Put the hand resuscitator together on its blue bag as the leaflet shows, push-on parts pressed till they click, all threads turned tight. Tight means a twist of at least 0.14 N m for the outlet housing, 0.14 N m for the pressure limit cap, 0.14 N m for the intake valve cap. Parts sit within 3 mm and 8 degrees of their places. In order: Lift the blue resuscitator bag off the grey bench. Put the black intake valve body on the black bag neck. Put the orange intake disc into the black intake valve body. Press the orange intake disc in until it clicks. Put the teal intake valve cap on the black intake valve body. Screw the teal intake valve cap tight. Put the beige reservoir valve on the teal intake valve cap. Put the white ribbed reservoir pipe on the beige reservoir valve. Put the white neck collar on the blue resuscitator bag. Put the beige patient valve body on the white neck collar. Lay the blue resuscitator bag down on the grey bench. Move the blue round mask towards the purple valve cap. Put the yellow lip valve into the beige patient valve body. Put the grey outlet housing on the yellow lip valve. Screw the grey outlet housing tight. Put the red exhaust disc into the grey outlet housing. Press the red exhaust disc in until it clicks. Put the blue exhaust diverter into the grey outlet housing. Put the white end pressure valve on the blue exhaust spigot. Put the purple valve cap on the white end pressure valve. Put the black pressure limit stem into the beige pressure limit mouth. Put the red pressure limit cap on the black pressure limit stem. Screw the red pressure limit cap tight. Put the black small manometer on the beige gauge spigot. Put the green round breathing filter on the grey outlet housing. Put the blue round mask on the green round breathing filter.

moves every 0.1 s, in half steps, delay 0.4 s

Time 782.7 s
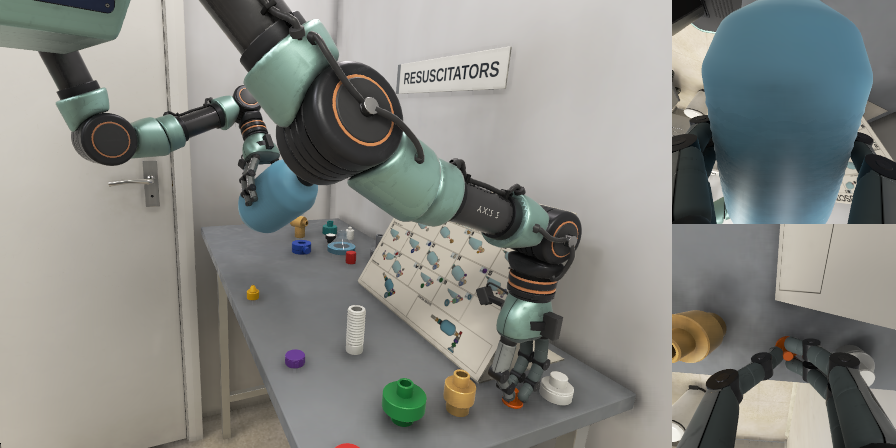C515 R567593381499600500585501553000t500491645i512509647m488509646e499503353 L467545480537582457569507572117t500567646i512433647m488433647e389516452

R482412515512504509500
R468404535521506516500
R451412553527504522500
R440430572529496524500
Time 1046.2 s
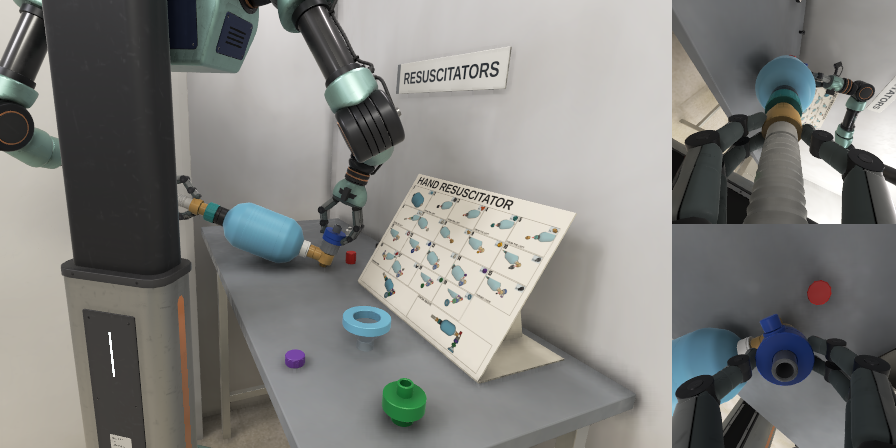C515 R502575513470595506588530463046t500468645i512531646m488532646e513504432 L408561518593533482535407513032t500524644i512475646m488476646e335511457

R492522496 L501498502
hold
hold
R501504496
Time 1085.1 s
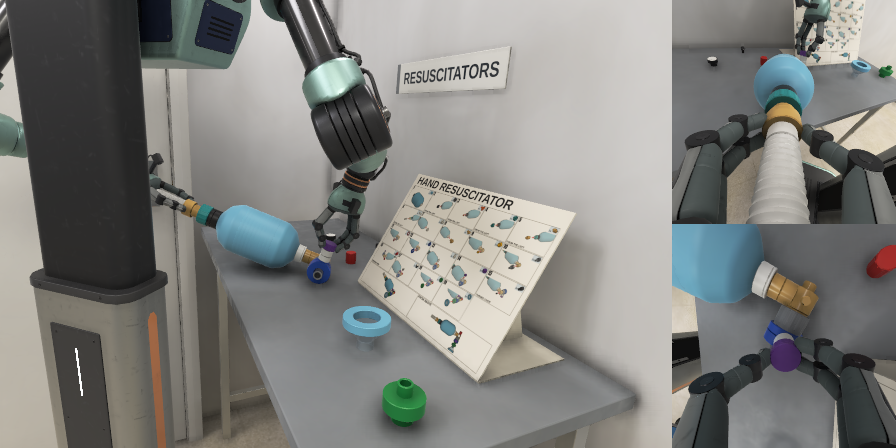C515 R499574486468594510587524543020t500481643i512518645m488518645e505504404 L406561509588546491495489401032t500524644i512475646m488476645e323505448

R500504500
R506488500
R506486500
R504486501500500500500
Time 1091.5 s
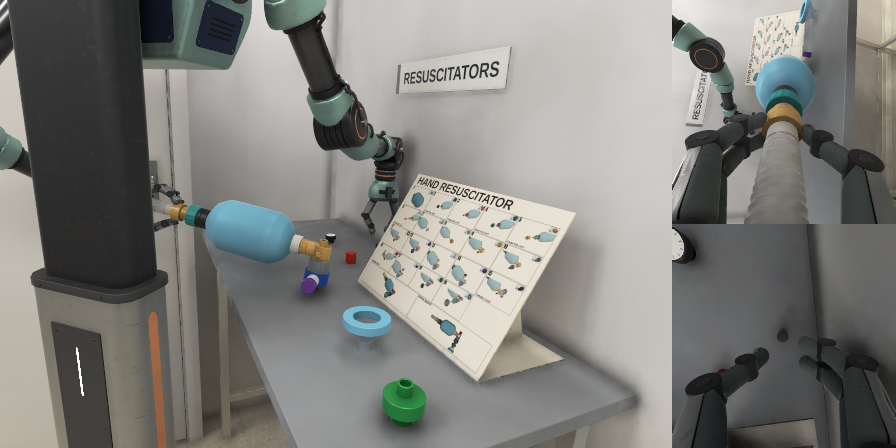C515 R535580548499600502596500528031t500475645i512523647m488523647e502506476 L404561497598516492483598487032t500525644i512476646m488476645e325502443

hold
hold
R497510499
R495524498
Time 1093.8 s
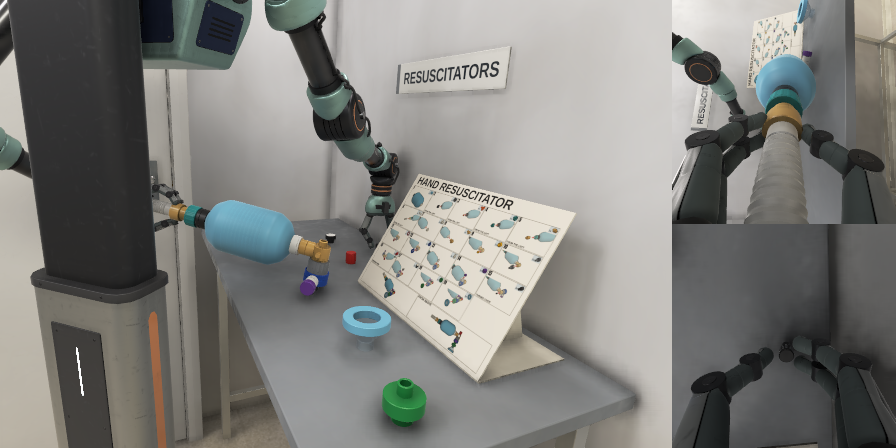C515 R534592549500600500595500530019t500481645i512516647m488517647e501501483 L403561496598515492484598491032t500524644i512476646m488476645e325502443

Rt500502500i500494500m500494500
Ri500498499m500498499
Rt500505498i500497498m500497498
Rt500506497i500497498m500497498
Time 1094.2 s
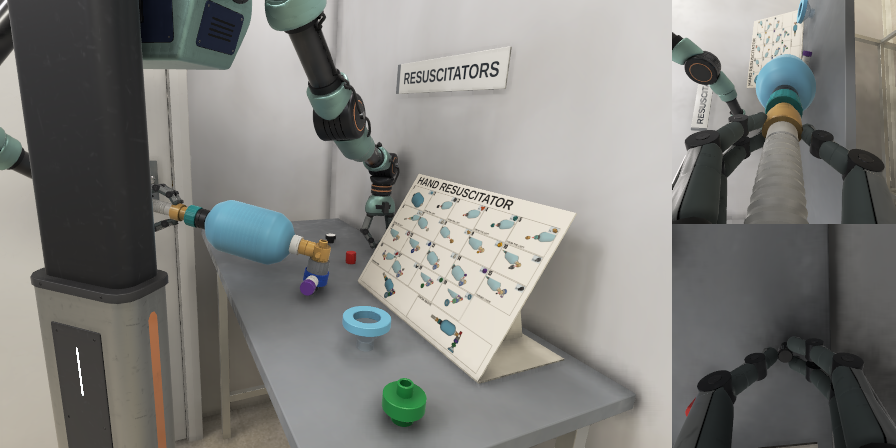C515 R534592549500600500595500530009t500485645i512511647m488512647e501501483 L403561496598515492484598491032t500524644i512476646m488476645e325502443

Rt500507497i500496498m500496498
Rt500506498m500495498
Ri500495498
hold
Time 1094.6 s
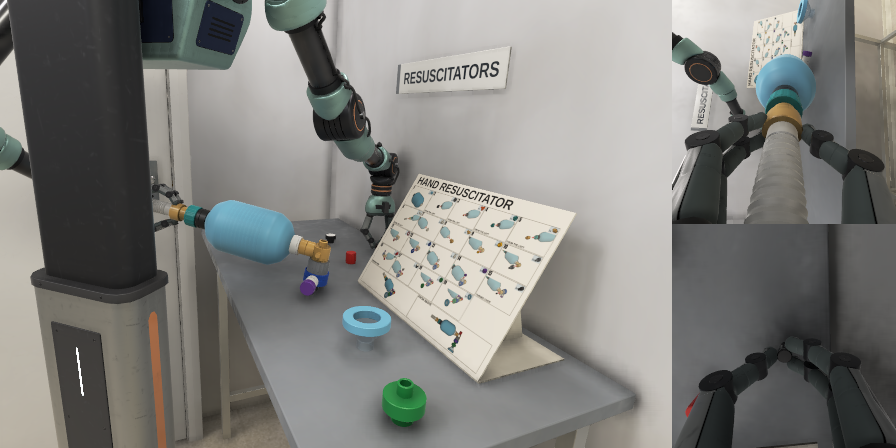C515 R534592549500600500595500530007t500486646i512510647m488510647e501501483 L403561496598515492484598491032t500524644i512475646m488476645e325502443

hold
R499482498501500502500
R502464499
R506444492507498502500
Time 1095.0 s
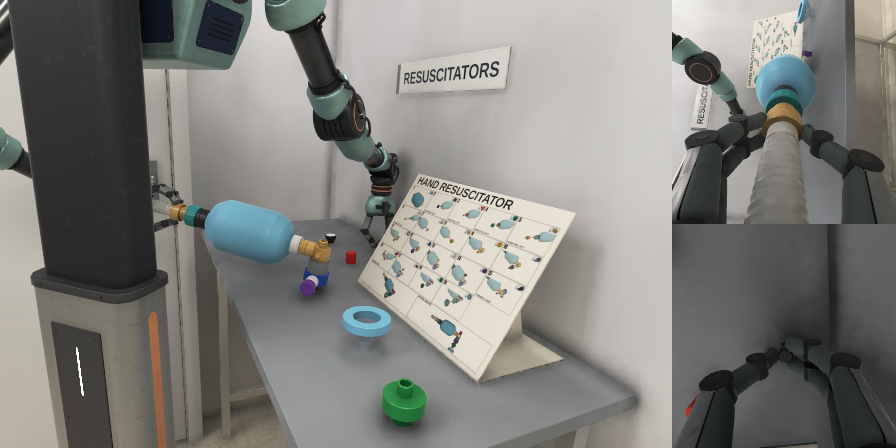C515 R534592549500600500595500530006t500487645i512510647m488510647e501501483 L403561496598515492484598491032t500524644i512476646m488476645e325502443

R504438482514496504500
R499450466526492508500
R491466457537486510500
R478470444544478510500
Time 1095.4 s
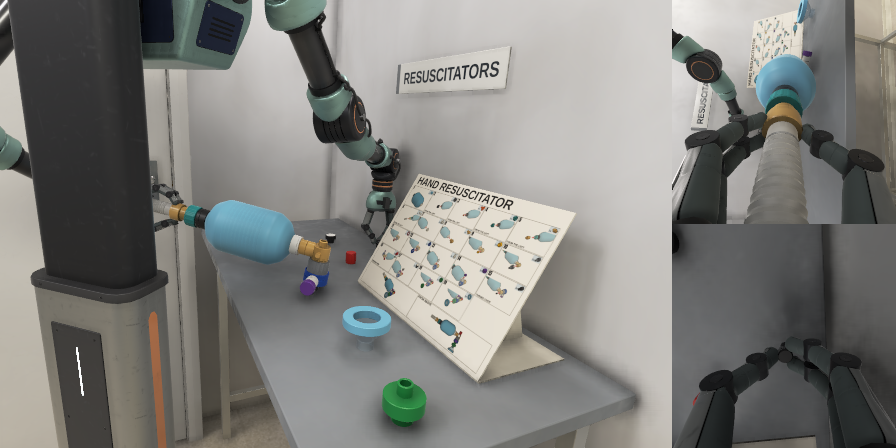C515 R535587549499600501595501530006t500487645i512510647m488510647e501503482 L403561497598515492484598491032t500524644i512476646m488476645e325502443

R456460435548472511500
R446452424541470509500
R448454408525472506500 L499498498
R465460396508474499500
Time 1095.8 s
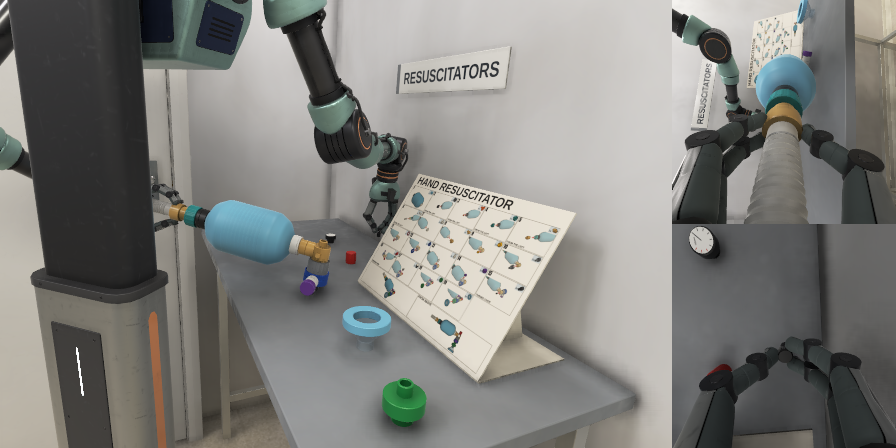C515 R534578543494598520593498537006t500487645i512510647m488510647e503511463 L403561496598515492484598491032t500524644i512475646m488476645e325502443

R478470383493476492500 L500498500500500500500
R482476377485476488500
R476476377481474488500
R463472377477472489500
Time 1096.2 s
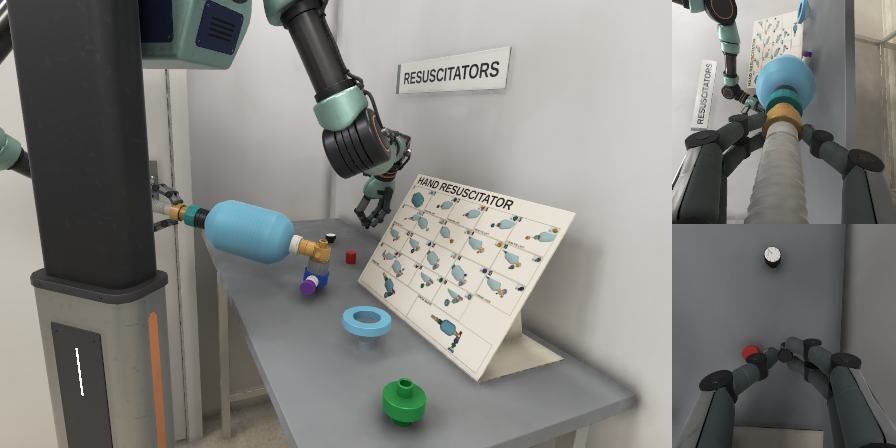C515 R524569527483590540584492554006t500487645i512510647m488510647e508512431 L403561496599515492484598491032t500524644i512476646m488476645e325503443

R449468384476470492500
R438466390477468495500
R431466393477468500500
R436468408479472501500
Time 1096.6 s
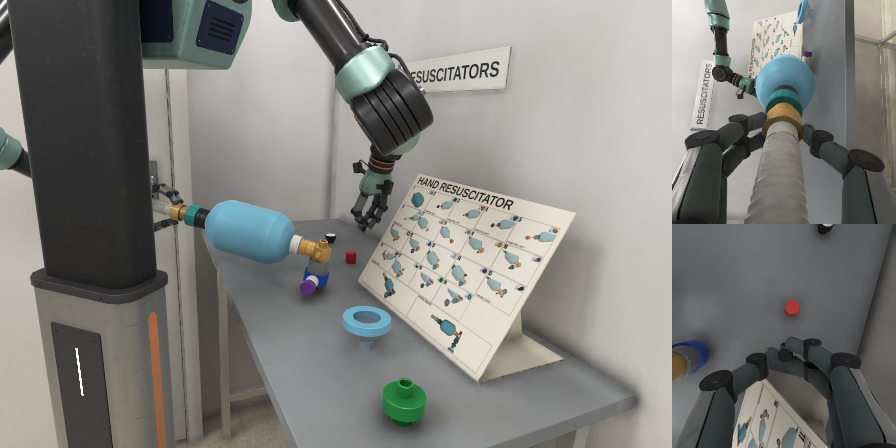C515 R519564501485595528572491569006t500487645i512510647m488510647e519499409 L404561496598515492484598491032t500524644i512475646m488476645e325503443

R447474428484476502500
R464482453488484502500
hold
R496496495
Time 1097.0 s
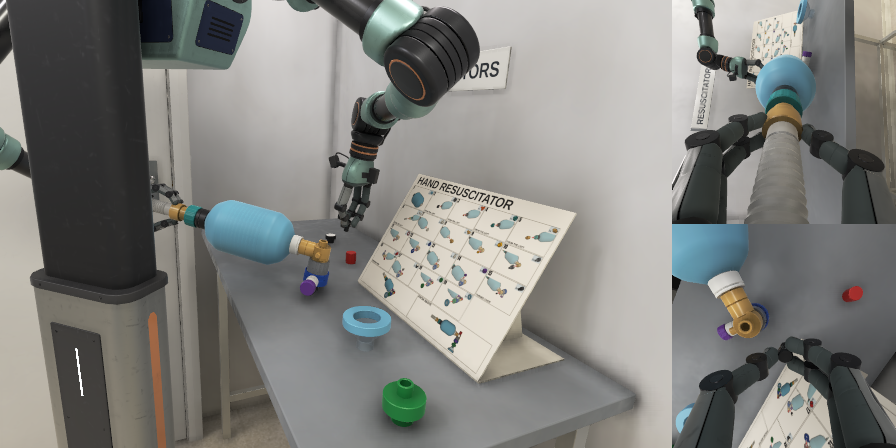C515 R507557479484598509555501583006t500487645i512510647m488510647e530481399 L403561496598515492484598491032t500524644i512475646m488476645e325503443

hold
hold
R496506508503500501500
R492514513504500501500
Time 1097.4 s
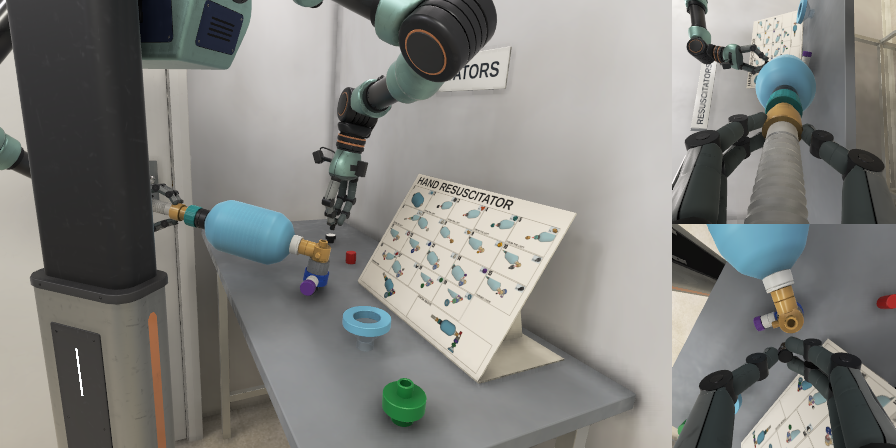C515 R501554470483599501547507588006t500487645i512510647m488510647e534473398 L403561496598515492484598491032t500524644i512476646m488476645e325503443

R485524518504502501500
R481526519504502501500
R482522515
R488514508
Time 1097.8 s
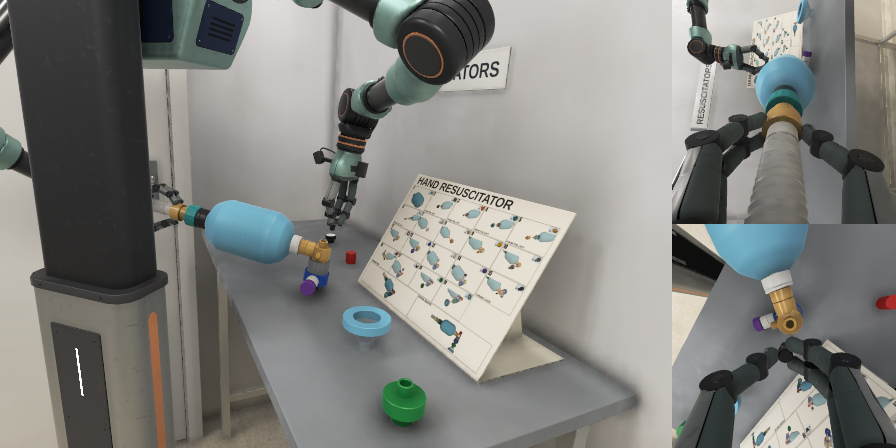C515 R500555471482598502547507588006t500487645i512510647m488510647e533473397 L404561496598515492484598491032t500524644i512475646m488476645e325502443

R495508504
hold
hold
hold
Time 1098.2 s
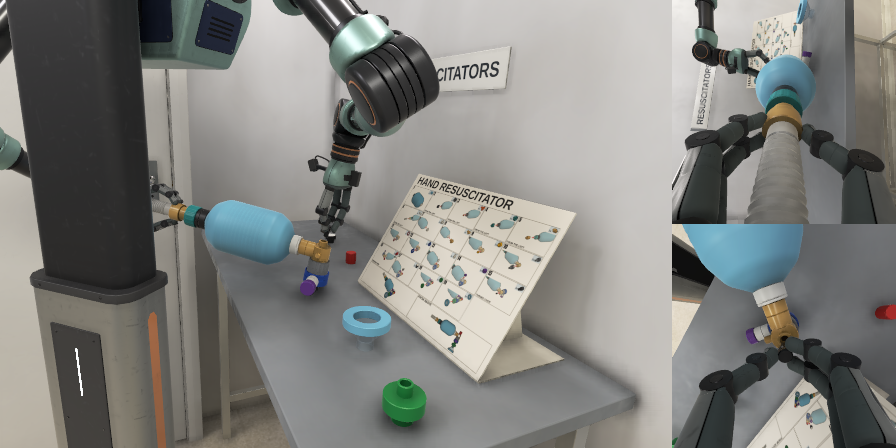C515 R497560474482598504548505588006t500487645i512510647m488510647e517490394 L403561496598515492484598491032t500525644i512476646m488476645e325502443

R498500501
R498502501501500502500
R498504501
R499506498503498501500
R498508501
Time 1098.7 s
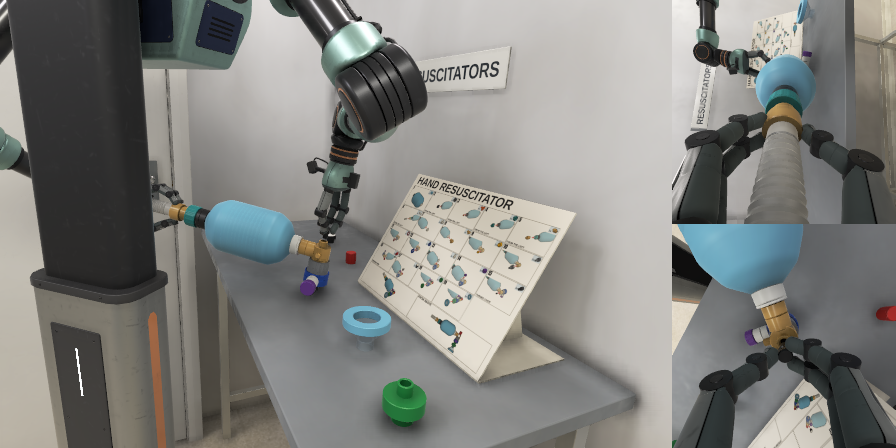C515 R497560475482598504548505588006t500487645i512510647m488510647e513493394 L403561496598515492484598491032t500524644i512476646m488476645e325502443

R497508499500500500500
R496508501
R498508501
R498510501
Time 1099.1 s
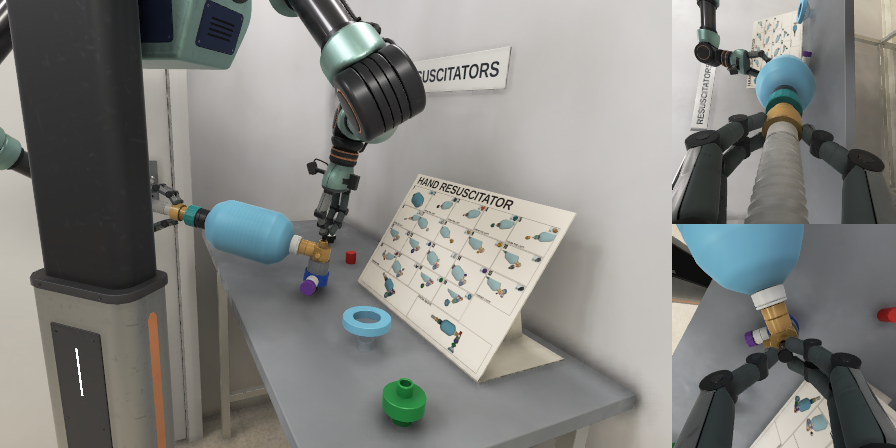C515 R496561475481598505548505588006t500487645i512510647m488510647e513493393 L403561496598515492484598491032t500524644i512475646m488476645e325503443

R498510501
R498508501
R498508501
R498508501
